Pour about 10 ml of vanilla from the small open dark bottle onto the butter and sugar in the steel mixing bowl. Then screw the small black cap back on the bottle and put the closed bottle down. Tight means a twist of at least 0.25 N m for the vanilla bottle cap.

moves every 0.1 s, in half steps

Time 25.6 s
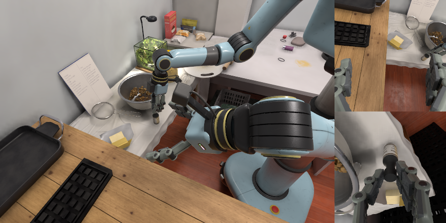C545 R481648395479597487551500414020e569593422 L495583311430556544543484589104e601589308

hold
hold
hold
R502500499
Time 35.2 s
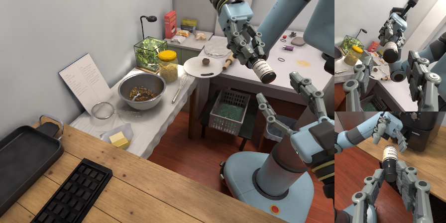C545 R548560347520539410402500478020e582600419 L554564321478484596583445509054e637602286

hold
hold
hold
L499498522498500499497
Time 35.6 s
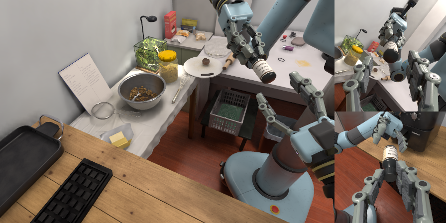C545 R548560347520539410402500478020e582600419 L554564321478484596583445509053e637602286

L497496542
L493494553497502501495
L492494551497502501493
L491494541
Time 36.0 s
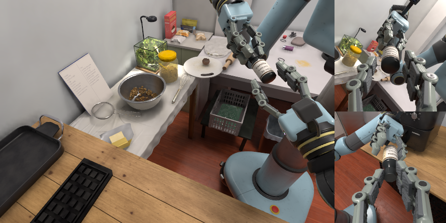C545 R548560347520539410402500478020e582600419 L552563331479485597583445509044e634603297

L495494529
L498496515
hold
hold
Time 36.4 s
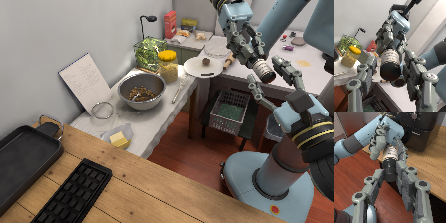C545 R548560347520539410402500478020e582600419 L552563334479485597583445510044e632603302

L500500500500500500460
L500498500500500500460
L500498500500500500460
L500498500500500500468
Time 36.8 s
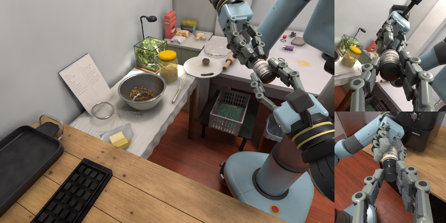C545 R548560347520539410402500478020e582600419 L552563334479485597583445510029e632603302

hold
hold
hold
hold
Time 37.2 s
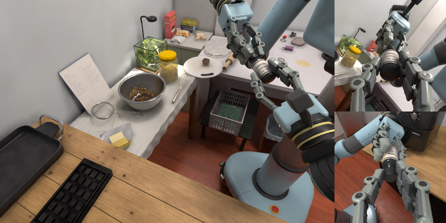C545 R548560347520539410402499478020e582600419 L552563334479485597583445510028e632603302

L502500501492492542500
L502500501482486584500
L502500501476484606500
L500500500476484606500
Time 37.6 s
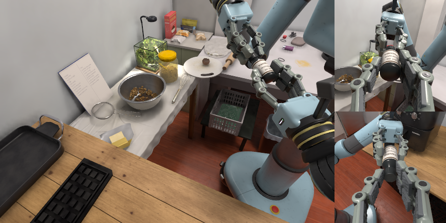C545 R548560347520539410402500478020e582600419 L552563334479485597598499521028e632603302

L500500500476482606500
L500500500475482608500
L500500500475482608500
L500500500475482608500
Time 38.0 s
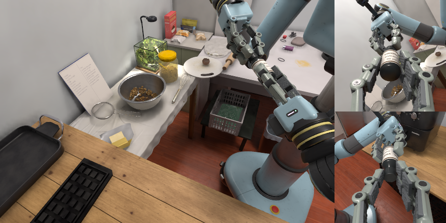C545 R548560347519539410402499479020e582600419 L552563334480485597568569525028e632603303

L498500499476482606500
L498500499476482606500
L497500501476480606500
L497500501475480608500
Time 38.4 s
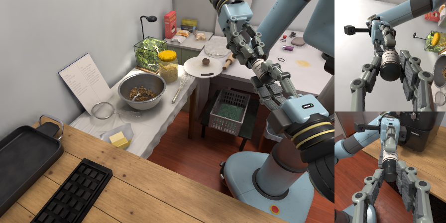C545 R548560347519539410402499479020e582600419 L552563334480485597499599515028e632603303

L500498500475480608500
L498498499476480606500
L498500499476480606500
L498498499478482607500
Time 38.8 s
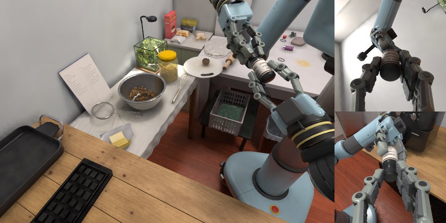C545 R548560347519539410402499479020e582600419 L552563334480485597430572496028e632603303

L497498501477482609500
L498498499477480609500
L500498500478480607500
L500498500477480604500
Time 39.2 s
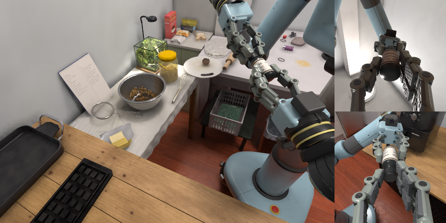C545 R548560347520539410402499478020e582600419 L552563334480485597402504480028e632603303

L498498499478482598500
L498498499482484589500
L500500500484488572500
L500500500487490555500
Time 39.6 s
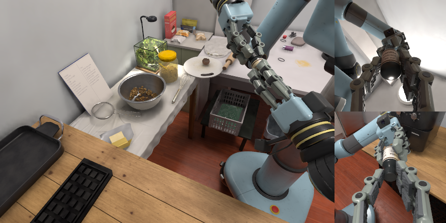C545 R548560347519539410402498478020e582600419 L552563334479485597418450474028e632603303

L500500500490494538500
L500500500494496527500
L501500498497498514500
hold
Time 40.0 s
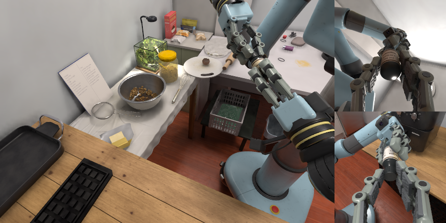C545 R548560347519539410402498478019e582600419 L552563334479484597426438474028e632603303

hold
L500500500498498503526
hold
hold
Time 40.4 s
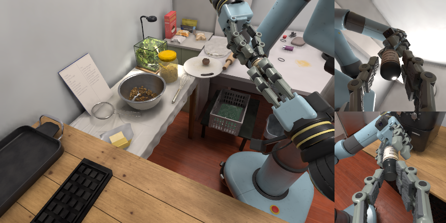C545 R548560347520539410402500478019e582600419 L552563334479485596427437474044e632603303

hold
hold
hold
R498496515 L504502489500500500503
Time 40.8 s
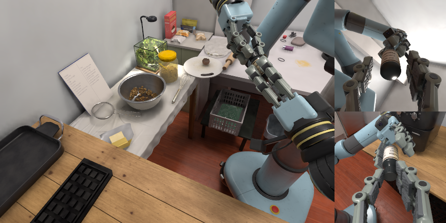C545 R548560347520539410402500478019e582600419 L552563334479485597427436474054e632603303

R492492542 L509504468
R466498552501504505500 L512506451500500500506
R431510536502510513500 L511508449
R402524513502514520500 L508506458
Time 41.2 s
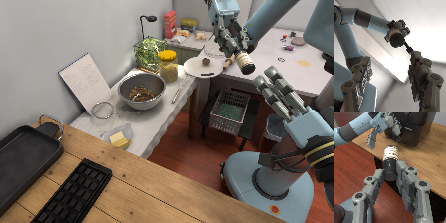C545 R539561356514541410402494482019e576595437 L554564325479485597427436474060e635603292

R391532497505516524500 L504504477
R390540495507518527500
R392544496510518527500
R393548498514516529500 L502498501
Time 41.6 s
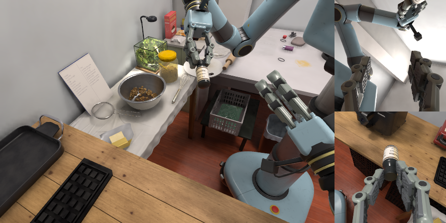C545 R517569355497547412403478492019e572594433 L554564324479485597427436474060e636603289

R394552499516514528500
R397558503521512528500
R402562506525510526500
R407568509529506526500
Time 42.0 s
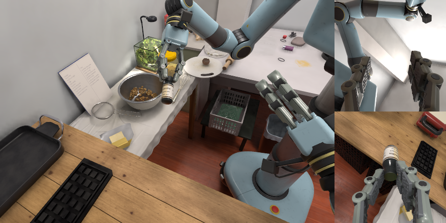C545 R496581356482558420408462493019e568593426 L554564323479485597427436474060e636603289

R411572511532504525500
R414578513536500525500 L500500500
R420584514541496526500
R431588516546490524500
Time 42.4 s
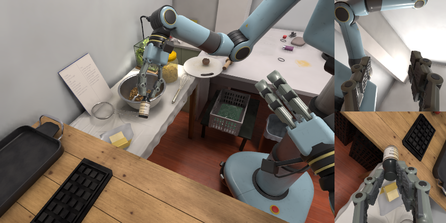C545 R479598359473572436416450480019e564590418 L554565323479485597427436474060e636603289

R439590518552484523500
R450586520554478519500
R461582517554474515500
R472576516553470512500
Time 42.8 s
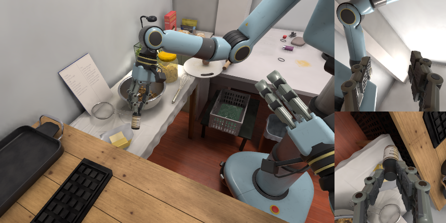C545 R469616363472588461427454449019e559586409 L554564323479485597427436474060e636603289

R481570517554466510500
R490564517553462507500
R497556514554458503500
R500548512553456500500
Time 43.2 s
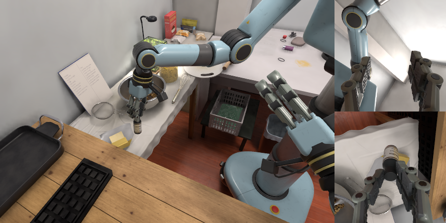C545 R467629366476596488447476419019e556581400 L554564323479485597427436474060e636603289

R503540511551454499500
R504550509542460499500
R504572505529472498500
R504582500515484497500
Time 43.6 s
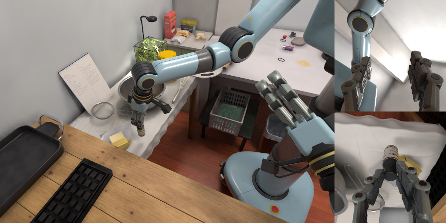C545 R467642368478597507468500405019e554576394 L554564323479485597427436474060e636603289

R503570499
R503550499
R501536498
R501522498
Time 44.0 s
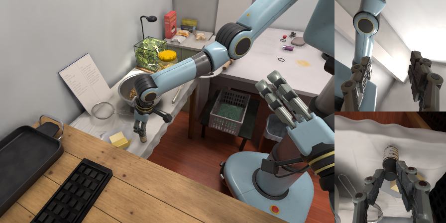C545 R468652368478597508470501405019e551572393 L554564323479485597427436474060e636603289

R501510498
hold
hold
hold
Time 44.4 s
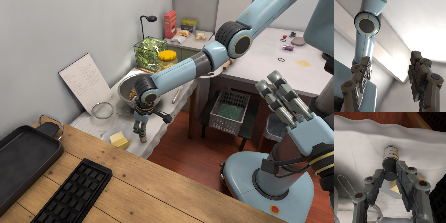C545 R468652368478597508470501405019e550571392 L554564323479485597427436474060e636603289

R501502498500500500522
hold
hold
hold
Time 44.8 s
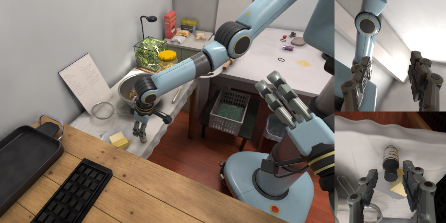C545 R467652368478597508470501405042e550571392 L554565323479485597427437474060e636603289

hold
R502500501
R503490499500500500504
R505468499
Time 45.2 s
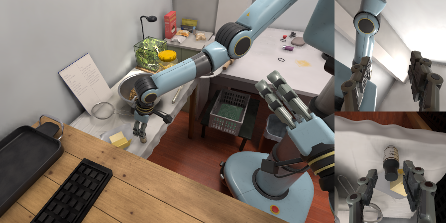C545 R468651368478597508470501405042e550572392 L554565323479485597427436474060e636603289

R506446497499500502510
R508432498
R508434498500500500513
R507444500
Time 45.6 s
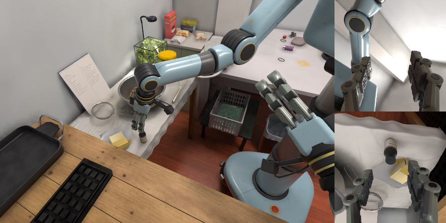C545 R469638368477597507470500405055e556578393 L554564323479485597427436474060e636603289

R505464499
R503482499
hold
hold
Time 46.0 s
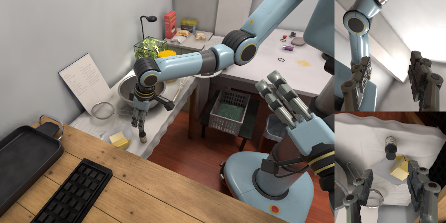C545 R470635367477597508470500405055e556578393 L554564323479485597427436474060e636603289

hold
hold
hold
hold
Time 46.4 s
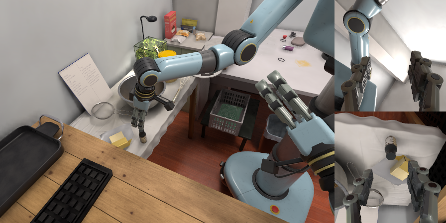C545 R470635367477597508470501405055e556578393 L554564323479485597427436474060e636603289

hold
hold
hold
hold
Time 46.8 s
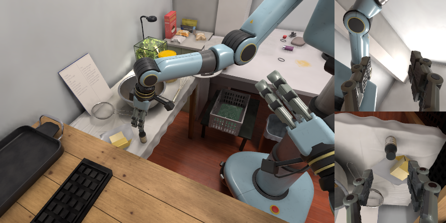C545 R470635367477597508470501405055e556578393 L554564323479485597427436474060e636603289

done
